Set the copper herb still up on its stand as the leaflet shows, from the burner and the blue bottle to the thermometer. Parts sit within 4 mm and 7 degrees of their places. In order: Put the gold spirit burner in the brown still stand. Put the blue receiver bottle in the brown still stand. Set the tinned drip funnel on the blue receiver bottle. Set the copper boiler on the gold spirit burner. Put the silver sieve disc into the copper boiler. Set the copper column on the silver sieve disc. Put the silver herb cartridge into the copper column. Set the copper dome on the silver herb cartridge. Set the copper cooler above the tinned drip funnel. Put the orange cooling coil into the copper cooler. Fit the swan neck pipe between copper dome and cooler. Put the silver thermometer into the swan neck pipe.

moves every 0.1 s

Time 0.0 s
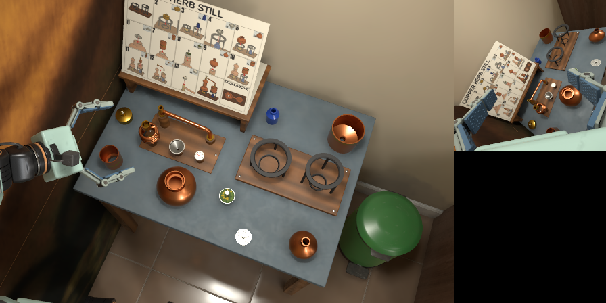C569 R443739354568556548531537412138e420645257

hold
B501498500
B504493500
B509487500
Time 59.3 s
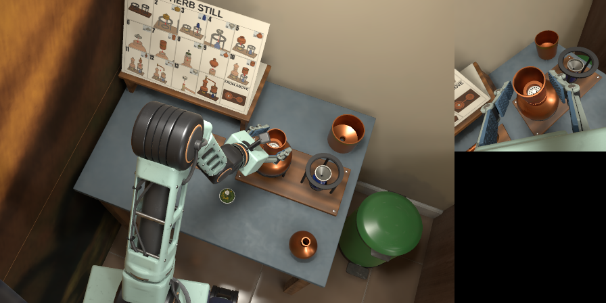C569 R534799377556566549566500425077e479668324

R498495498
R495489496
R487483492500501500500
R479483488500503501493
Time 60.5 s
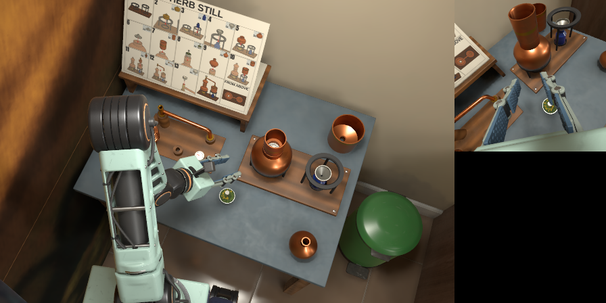C569 R502809361560568542557501418046e458675333

R487535472499503501500e485538528
R492532476500503501500e488538525
R497524485
R501517493499502500500
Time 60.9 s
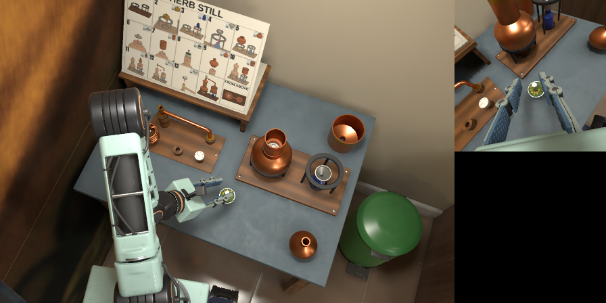C569 R496824349562568539553501415040e453691344

R502509498
hold
hold
R501504501500500501496
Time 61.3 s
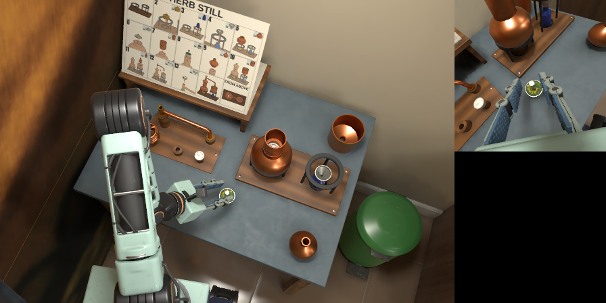C569 R497826349562569538552500414040e453693345

R503509503500500501490
R505512504
R505515503500500500493
R505513503
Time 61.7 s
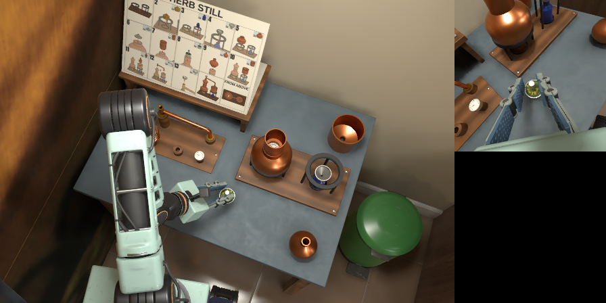C569 R499832350562569538552501414026e455699348

R504510502
R502505501
hold
hold
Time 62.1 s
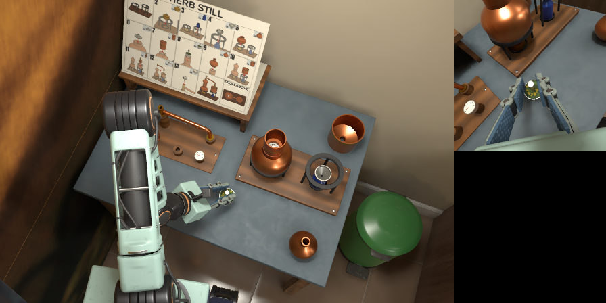C569 R500834351562569538552501414026e456702349

R500500500500499500474
hold
hold
hold
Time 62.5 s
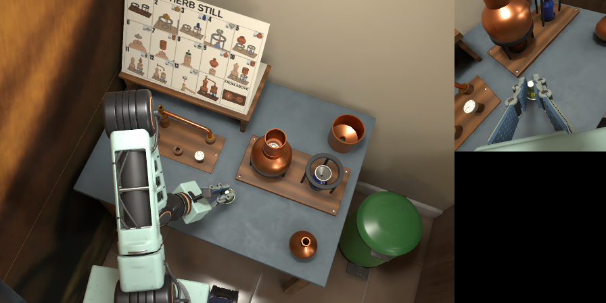C569 R500834351561569538552501415013e456702349

hold
hold
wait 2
R500494500
R500487502
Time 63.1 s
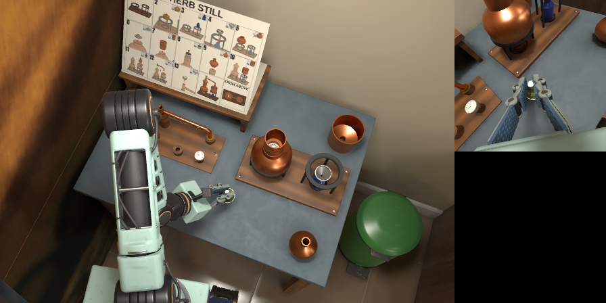C569 R500832351561569538553501415013e456701349

R503476506500499500500
R506466511500498500500
R508458516500498500500
R509454518500498500500
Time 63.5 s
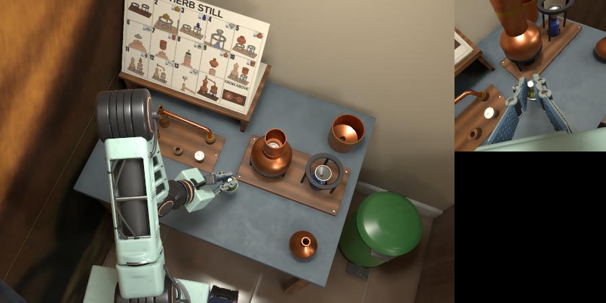C569 R502819355560569540555501416013e458684340

R509453519500497500500
R510454520500497500500
R510455521501497500500
R511454521501497499500
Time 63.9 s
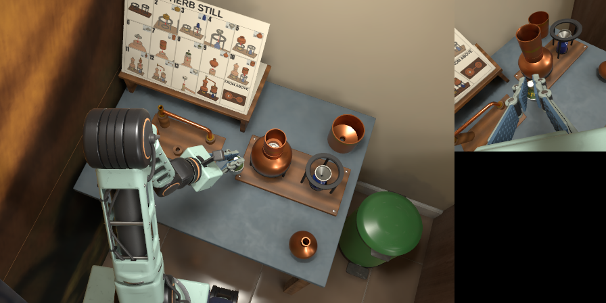C569 R507796365558569543559501419013e461664321

R513454520500497499500
R514455520500497500500
R518457520501497500500
R524460518501497500500
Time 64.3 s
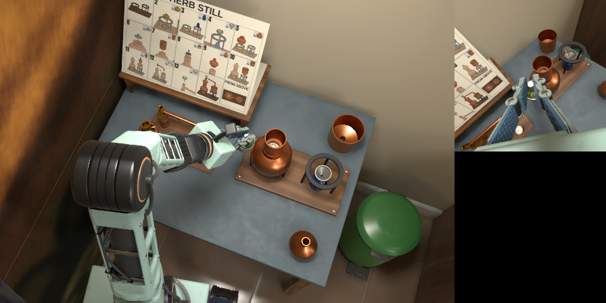C569 R514777374556569546562501422013e463652302

R532468513500497499500
R537478508500497499500
R536493504
R532504501501498500500
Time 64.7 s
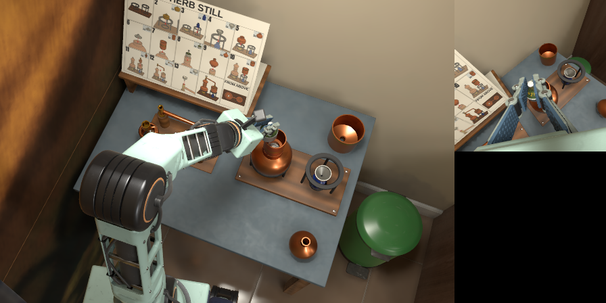C569 R530770377555569547565501424013e467650297

R520511500
R507511499
R501507500
hold
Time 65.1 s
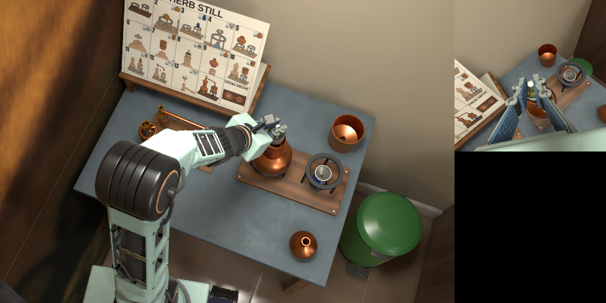C569 R533774377554569548566501425013e472652301

hold
hold
R500504500
R500508500
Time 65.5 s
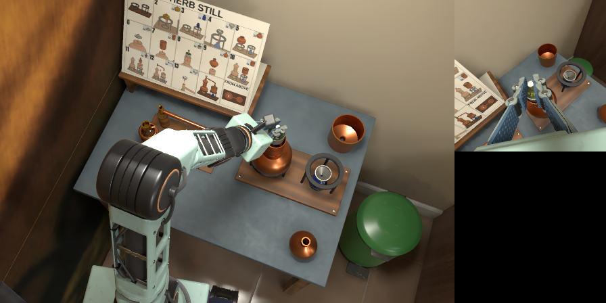C569 R533775377554569548566501425013e472652301

R500509500
R500508500
R500510500499500500500
R500512500
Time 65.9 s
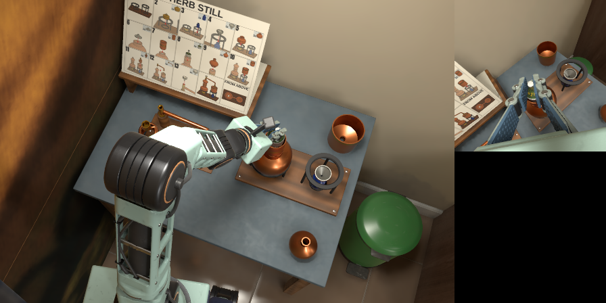C569 R533778377554569548566501425013e474654305

R500514500
R500515499
R500515500
R499516500
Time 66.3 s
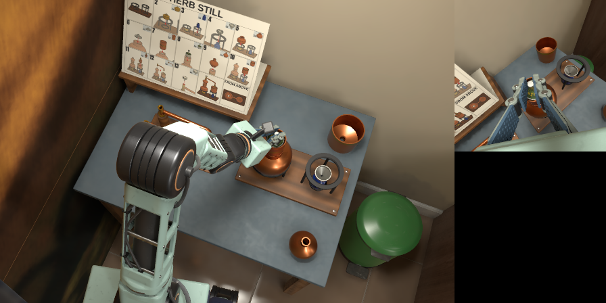C569 R533785377554569548566500425013e477657310

R499514500
R500513499
R500510500
R500507501
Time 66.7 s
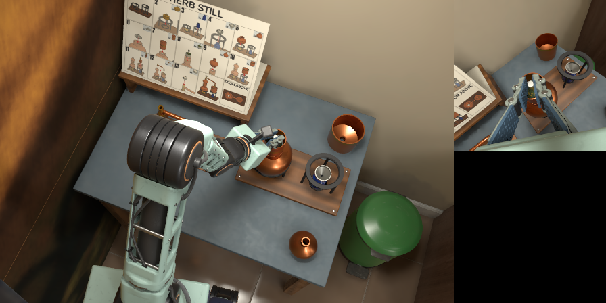C569 R533791377554569548566501425013e479661315

R500504500
hold
hold
R500500500500500500510
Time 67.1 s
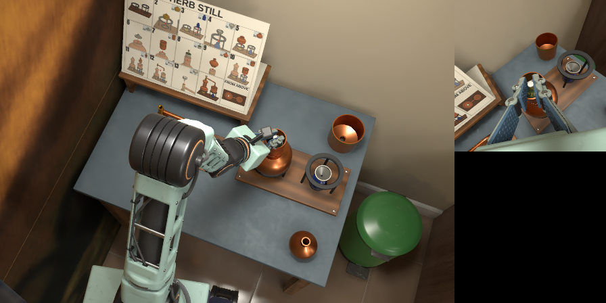C569 R533792377554569548566501425013e480661315

R500500500500500500508
hold
hold
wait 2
R500494500
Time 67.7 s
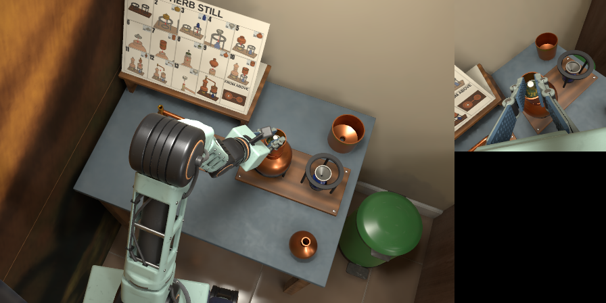C569 R533792377554569548566501425021e480661315

R502487498
R507486490500503500500e492491488
R515489482500507500506
R523496471500510499500
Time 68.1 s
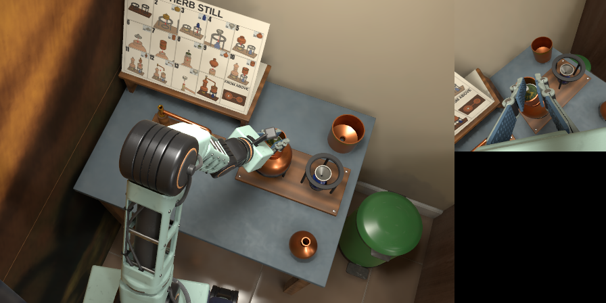C569 R536786373556569545562501422022e477658311

R531501461500513499510
R528509456500513500500
R523517454500513499506
R517524452500514499500
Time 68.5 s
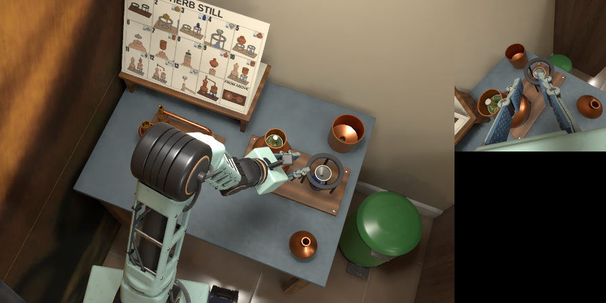C569 R548790354565568534546500411037e483659311

R510527454500514499506
R505530454500514499500
R501533456500514499506
R499535457499514500500e517533530
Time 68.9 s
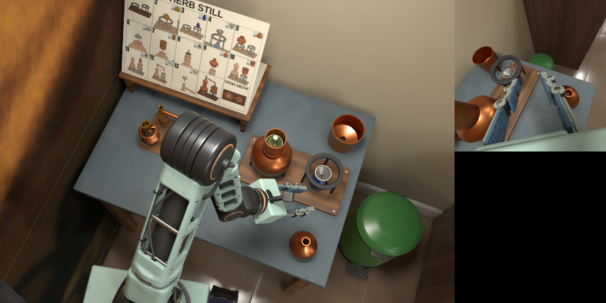C569 R551801336570568522529501404045e492669320

R498535457499514500503
R498534461500513499500
R500532468500512499500
R501525479500509500500
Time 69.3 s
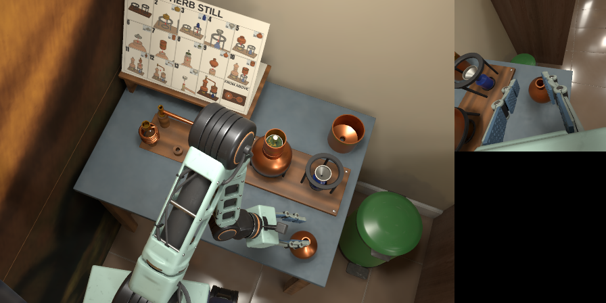C569 R551819317574567506507501400051e501686332

R502516489500505500500
R501507495
R500502499
hold
hold
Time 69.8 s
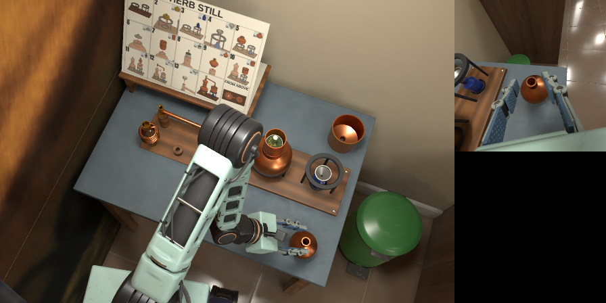C569 R551823314574567503503501400051e503691334

R503504501499500500496
R505509501499500500490
R507513500
R507514500500500500493
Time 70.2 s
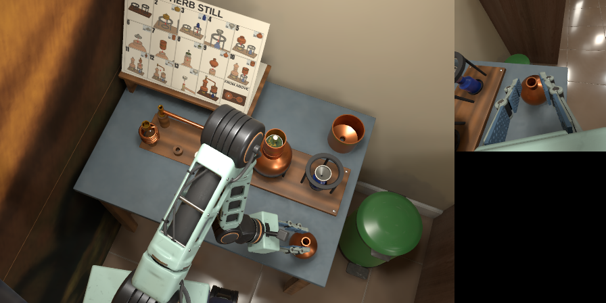C569 R553827315574567502503500400041e505695335

R506512500
R504510500
R503506500
R501502500
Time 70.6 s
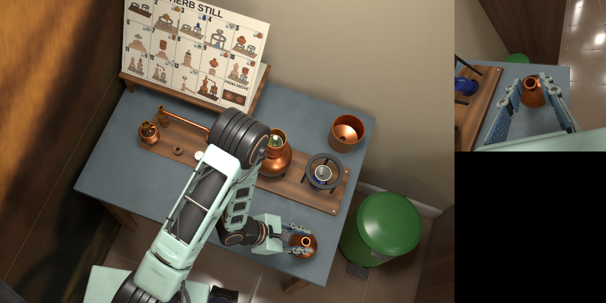C569 R555831315574567502502500400037e507699336

hold
R499500500500500500463
hold
R500500500
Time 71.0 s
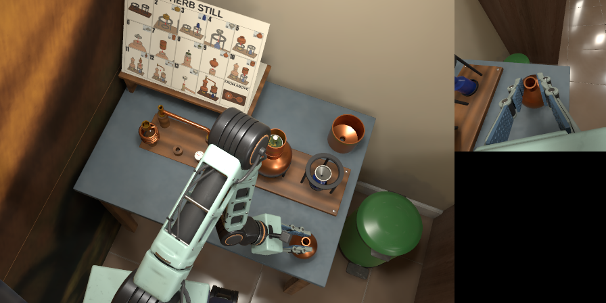C569 R555831315574567502502500400025e507699336

hold
hold
hold
R500494501
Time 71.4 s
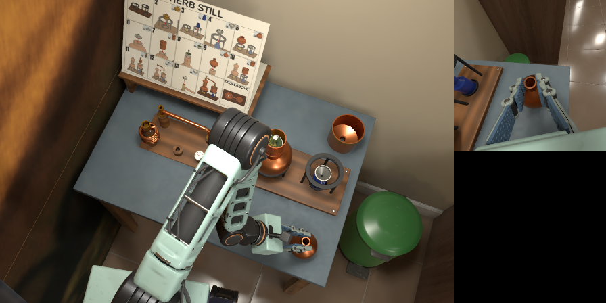C569 R555831315574567502503500400024e507699336

R499487503500499500500
R497478509500497500500
R494469517500495500500
R492464524500493500500
